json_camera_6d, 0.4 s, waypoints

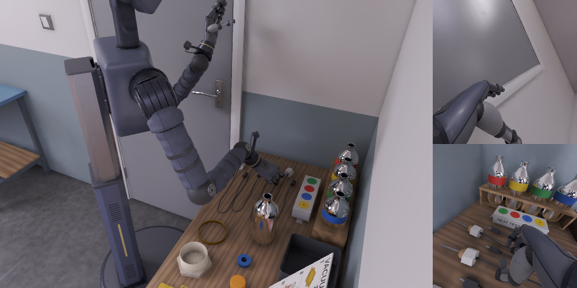R 239 143 1431, 19 53 83, 89 26 -37, 16, tips 17 25 106, 17 69 107, 6 44 74, -10 40 66, -21 39 59. L 39 -507 1249, 77 -50 -40, 34 85 -41, 96, tips 15 12 123, 21 -106 124, 4 -106 125, -13 -107 122, -28 -104 102. Base. Camera 987, 0 -82 -57
{"right": {"position": [0.239, 0.143, 1.431], "rotation": [0.409, -0.809, 0.422, 0.892, 0.256, -0.374], "gripper": 0.016, "thumb": [0.017, 0.025, 0.106], "index": [0.017, 0.069, 0.107], "middle": [0.006, 0.044, 0.074], "ring": [-0.010, 0.040, 0.066], "little": [-0.021, 0.039, 0.059]}, "left": {"position": [0.039, -0.507, 1.249], "rotation": [-0.544, -0.175, -0.821, 0.343, 0.847, -0.407], "gripper": 0.096, "thumb": [0.015, 0.012, 0.123], "index": [0.021, -0.106, 0.124], "middle": [0.004, -0.106, 0.125], "ring": [-0.013, -0.107, 0.122], "little": [-0.028, -0.104, 0.102]}, "base": [0.000, 0.000, 0.000]}

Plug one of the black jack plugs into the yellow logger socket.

{"right": {"position": [0.255, 0.151, 1.446], "rotation": [0.409, -0.809, 0.422, 0.892, 0.256, -0.374], "gripper": 0.016, "thumb": [0.017, 0.025, 0.107], "index": [0.017, 0.069, 0.107], "middle": [0.006, 0.043, 0.074], "ring": [-0.010, 0.040, 0.066], "little": [-0.021, 0.039, 0.059]}, "left": {"position": [0.039, -0.507, 1.248], "rotation": [-0.544, -0.175, -0.821, 0.343, 0.847, -0.407], "gripper": 0.096, "thumb": [0.015, 0.012, 0.123], "index": [0.021, -0.106, 0.124], "middle": [0.004, -0.106, 0.125], "ring": [-0.013, -0.107, 0.122], "little": [-0.028, -0.104, 0.102]}, "base": [0.000, 0.000, 0.001]}
